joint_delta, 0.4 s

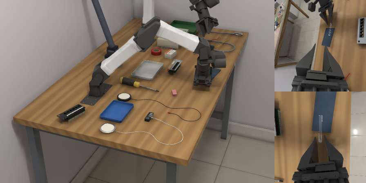R joints 21 49 66 59 61 104, 484 -11 30, -9 49 -87, 99 15 -2, 24. L joints -2 0 117 26 49 86, 435 169 171, 48 -64 -60, -77 2 -64, 28. Camera 860 -1698 929, -34 80 -50, 92 39 -2

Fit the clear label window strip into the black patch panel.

R502509521469499498500
